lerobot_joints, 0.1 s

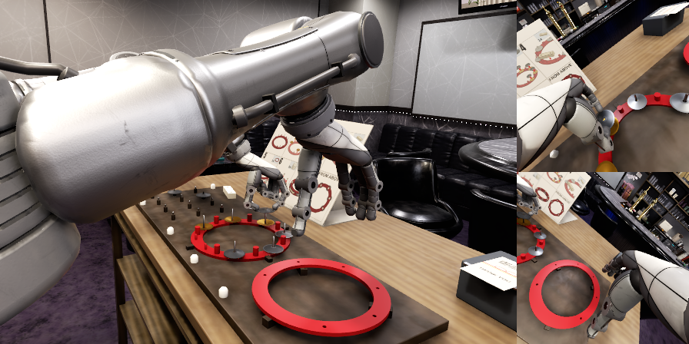R joints 59 89 -40 99 -91 69 -162, 602 -385 191, 0 0 -100, 98 17 0, 104, tips 9 -10 133, 25 112 135, 7 113 135, -11 113 131. L joints 101 42 -104 103 59 -46 93, 710 -3 62, -2 -13 -99, -98 18 0, 19, tips 16 -26 122, 17 -75 123, 7 -48 71, -11 -46 63. Torso joints 585. Camera 283 -794 376, 44 87 -24, 89 -45 3
{"right_j1.pos": 59.3, "right_j2.pos": 89.0, "right_j3.pos": -39.8, "right_j4.pos": 98.8, "right_j5.pos": -91.1, "right_j6.pos": 68.7, "right_j7.pos": -162.4, "right_grip.pos": 100, "right_thumb_x.pos": 8.8, "right_thumb_y.pos": -10.0, "right_thumb_z.pos": 133.1, "right_index_x.pos": 24.9, "right_index_y.pos": 112.2, "right_index_z.pos": 134.9, "right_middle_x.pos": 6.5, "right_middle_y.pos": 112.7, "right_middle_z.pos": 135.3, "right_ring_x.pos": -11.4, "right_ring_y.pos": 113.1, "right_ring_z.pos": 131.3, "left_j1.pos": 100.9, "left_j2.pos": 42.3, "left_j3.pos": -104.4, "left_j4.pos": 103.1, "left_j5.pos": 58.7, "left_j6.pos": -46.4, "left_j7.pos": 93.4, "left_grip.pos": 19, "left_thumb_x.pos": 15.6, "left_thumb_y.pos": -25.8, "left_thumb_z.pos": 122.0, "left_index_x.pos": 17.3, "left_index_y.pos": -74.6, "left_index_z.pos": 123.3, "left_middle_x.pos": 6.8, "left_middle_y.pos": -48.1, "left_middle_z.pos": 70.8, "left_ring_x.pos": -10.8, "left_ring_y.pos": -45.8, "left_ring_z.pos": 63.1, "t1.pos": 585.2}

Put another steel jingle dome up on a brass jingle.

{"right_j1.pos": 59.3, "right_j2.pos": 89.0, "right_j3.pos": -39.8, "right_j4.pos": 98.8, "right_j5.pos": -91.1, "right_j6.pos": 68.7, "right_j7.pos": -162.4, "right_grip.pos": 100, "right_thumb_x.pos": 8.8, "right_thumb_y.pos": -9.9, "right_thumb_z.pos": 133.1, "right_index_x.pos": 24.9, "right_index_y.pos": 112.2, "right_index_z.pos": 134.9, "right_middle_x.pos": 6.5, "right_middle_y.pos": 112.7, "right_middle_z.pos": 135.4, "right_ring_x.pos": -11.4, "right_ring_y.pos": 113.0, "right_ring_z.pos": 131.4, "left_j1.pos": 100.3, "left_j2.pos": 42.2, "left_j3.pos": -104.4, "left_j4.pos": 103.1, "left_j5.pos": 57.9, "left_j6.pos": -46.3, "left_j7.pos": 93.8, "left_grip.pos": 4, "left_thumb_x.pos": 15.6, "left_thumb_y.pos": -29.6, "left_thumb_z.pos": 121.1, "left_index_x.pos": 17.6, "left_index_y.pos": -70.4, "left_index_z.pos": 122.0, "left_middle_x.pos": 6.9, "left_middle_y.pos": -48.1, "left_middle_z.pos": 70.9, "left_ring_x.pos": -10.8, "left_ring_y.pos": -45.8, "left_ring_z.pos": 63.2, "t1.pos": 585.2}
